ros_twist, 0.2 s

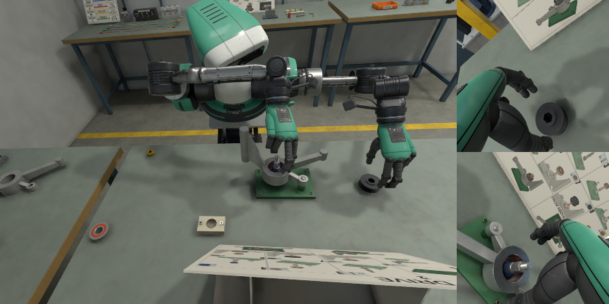R 526 145 123, 6 -20 -98, 96 29 0, 92, tips 15 -6 124, 24 100 126, 7 101 126, -10 42 58, -22 40 52. L 540 413 65, 0 1 -100, -100 -8 0, 70, tips 15 -4 125, 24 -88 125, 7 -89 126, -10 -40 66, -21 -39 59. Base. Camera 980 77 573, -72 -11 -69, -6 99 -9

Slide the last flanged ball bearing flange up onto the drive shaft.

right_twist: {linear: {x: -0.001, y: -0.002, z: 0.083}, angular: {x: 0.00, y: 0.00, z: 0.00}}
right_gripper: {position: 0.096}
right_thumb: {thumb_x: 0.000, thumb_y: 0.000, thumb_z: 0.000}
right_index: {index_x: 0.000, index_y: 0.000, index_z: 0.000}
right_middle: {middle_x: -0.002, middle_y: 0.006, middle_z: 0.000}
right_ring: {ring_x: 0.000, ring_y: -0.002, ring_z: 0.008}
right_little: {little_x: 0.003, little_y: -0.003, little_z: 0.012}
left_twist: {linear: {x: 0.000, y: 0.000, z: 0.000}, angular: {x: 0.00, y: 0.00, z: 0.00}}
left_gripper: {position: 0.070}
left_thumb: {thumb_x: 0.000, thumb_y: 0.000, thumb_z: 0.000}
left_index: {index_x: 0.000, index_y: 0.000, index_z: 0.000}
left_middle: {middle_x: 0.000, middle_y: 0.000, middle_z: 0.000}
left_ring: {ring_x: 0.000, ring_y: 0.000, ring_z: 0.000}
left_little: {little_x: 0.000, little_y: 0.000, little_z: 0.000}
cmd_vel: {linear: {x: 0.000, y: 0.000}, angular: {z: 0.00}}
